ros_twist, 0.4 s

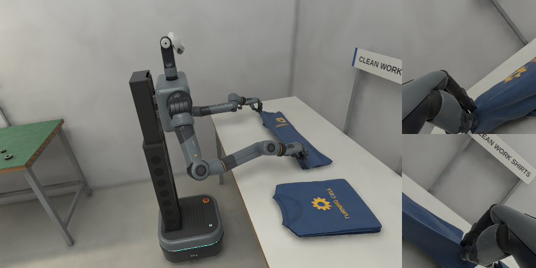R 644 -294 871, 53 3 -85, 85 3 53, 0, tips 16 37 125, 24 52 125, 6 53 125, -13 48 121. L 629 305 871, 53 2 -85, -85 -2 -53, 0, tips 16 -36 124, 24 -52 125, 6 -53 126, -13 -48 121. Base. Camera 94 -1243 1655, 5 86 -51, 99 -12 -11

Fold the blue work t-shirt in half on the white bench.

right_twist: {linear: {x: -0.070, y: 0.000, z: -0.044}, angular: {x: 0.00, y: -0.05, z: 0.00}}
right_gripper: {position: 0.001}
right_thumb: {thumb_x: 0.000, thumb_y: 0.000, thumb_z: 0.000}
right_index: {index_x: 0.000, index_y: 0.000, index_z: 0.000}
right_middle: {middle_x: 0.000, middle_y: 0.000, middle_z: 0.000}
right_ring: {ring_x: 0.000, ring_y: 0.000, ring_z: 0.000}
left_twist: {linear: {x: -0.073, y: -0.001, z: -0.046}, angular: {x: 0.00, y: -0.03, z: -0.01}}
left_gripper: {position: 0.000}
left_thumb: {thumb_x: 0.000, thumb_y: 0.000, thumb_z: 0.000}
left_index: {index_x: 0.000, index_y: 0.000, index_z: 0.000}
left_middle: {middle_x: 0.000, middle_y: 0.000, middle_z: 0.000}
left_ring: {ring_x: 0.000, ring_y: 0.000, ring_z: 0.000}
cmd_vel: {linear: {x: 0.000, y: 0.000}, angular: {z: 0.000}}
